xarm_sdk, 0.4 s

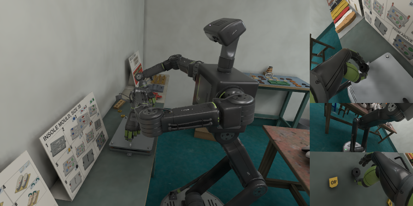R 303 -503 47, -1 -1 -100, -61 79 0, 48, tips 15 15 125, 23 78 125, 6 78 125, -10 40 66, -22 39 59. L 438 -27 106, 1 -20 -98, -25 -95 19, 27, tips 15 -25 124, 24 -67 125, 7 -65 125, -10 -42 58, -22 -41 53. Base. Camera 417 799 699, -10 -89 -44, -99 9 5
right.set_servo_cartesian([303.0, -502.8, 46.6, -179.9, -0.6, -142.1])
right.set_gripper_position(425)
right.move_thumb(14.7, 15.3, 124.8)
right.move_index(23.5, 78.4, 125.4)
right.move_middle(6.2, 78.3, 125.4)
right.move_ring(-9.9, 40.4, 65.6)
right.move_little(-21.5, 38.9, 59.5)
left.set_servo_cartesian([437.7, -27.4, 106.0, 169.0, -3.2, -14.0])
left.set_gripper_position(238)
left.move_thumb(15.4, -24.5, 124.3)
left.move_index(23.8, -67.4, 125.3)
left.move_middle(6.6, -65.5, 125.1)
left.move_ring(-9.7, -41.7, 58.2)
left.move_little(-21.6, -40.9, 52.6)
base.move(0.0, 0.0, 0.0)

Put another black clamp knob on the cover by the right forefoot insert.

right.set_servo_cartesian([303.1, -502.5, 46.8, -179.8, -0.6, -142.1])
right.move_thumb(14.6, 14.9, 124.8)
right.move_index(23.4, 78.7, 125.3)
right.move_middle(6.2, 79.0, 125.3)
right.move_ring(-10.0, 40.3, 65.1)
right.move_little(-21.4, 39.0, 59.7)
left.set_servo_cartesian([440.9, -33.0, 135.4, 139.2, -6.8, -5.0])
left.set_gripper_position(109)
left.move_thumb(16.1, -32.2, 122.3)
left.move_index(22.8, -62.4, 124.3)
left.move_middle(6.5, -62.1, 124.0)
left.move_ring(-10.7, -42.9, 56.4)
left.move_little(-21.5, -41.6, 51.9)
base.move(-0.2, 0.1, 0.0)
